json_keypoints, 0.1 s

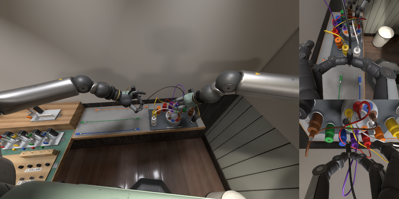R 574 -166 1033, 50 20 -85, -34 94 3, 1, tips 0 -10 145, 23 57 147, 0 9 147, -23 49 147. L 523 82 1055, 21 -75 -63, -98 -19 -9, 4, tips 0 12 128, 23 -78 145, 0 -9 130, -23 -86 142. Base. Camera 135 7 1513, 69 6 -72, 8 -100 0
{"right": {"points": [514.8, -190.2, 1134.3, 577.9, -176.4, 1032.5, 570.6, -156.1, 1033.1], "thumb": [0.0, -10.5, 145.0], "index": [23.0, 57.2, 146.7], "middle": [0.0, 8.7, 146.7], "ring": [-23.0, 49.2, 147.1]}, "left": {"points": [498.5, 172.5, 1130.1, 511.6, 80.1, 1053.8, 534.9, 84.7, 1055.9], "thumb": [0.0, 12.3, 128.4], "index": [23.0, -77.6, 144.6], "middle": [0.0, -9.2, 130.1], "ring": [-23.0, -85.8, 142.1]}, "base": [0.0, 0.0, 0.000]}

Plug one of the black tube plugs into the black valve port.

{"right": {"points": [514.9, -190.2, 1130.8, 577.7, -175.7, 1029.2, 570.9, -156.7, 1029.7], "thumb": [0.0, 1.6, 139.7], "index": [23.0, 57.5, 146.6], "middle": [0.0, -7.1, 138.9], "ring": [-23.0, 49.6, 147.1]}, "left": {"points": [498.6, 172.5, 1130.1, 513.5, 80.4, 1053.9, 533.1, 84.3, 1055.7], "thumb": [0.0, -3.6, 118.8], "index": [23.0, -77.7, 144.6], "middle": [0.0, 17.8, 106.2], "ring": [-23.0, -88.5, 140.0]}}
